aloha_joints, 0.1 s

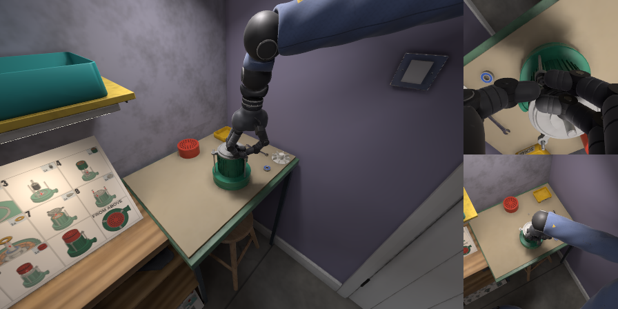R joints 132 36 -117 123 -68 24 82, 638 -139 161, 6 5 -100, -6 100 4, 0, tips 0 -12 158, 15 13 161, -15 5 157. Torso joints 523. Base. Head -8 36. Camera 142 -18 534, 80 -12 -59, -15 -99 0
[2.304, 0.630, -2.038, 2.151, -1.190, 0.417, 1.424, 0.00, 0.000, -0.012, 0.158, 0.015, 0.013, 0.161, -0.015, 0.005, 0.157, 0.523, 0.000, 0.000, 0.000, -0.147, 0.632]

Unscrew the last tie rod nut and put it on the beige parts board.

[2.317, 0.618, -2.055, 2.155, -1.171, 0.419, 1.016, 0.00, 0.000, -0.007, 0.154, 0.015, 0.005, 0.156, -0.015, 0.004, 0.157, 0.525, 0.000, 0.000, 0.000, -0.145, 0.632]
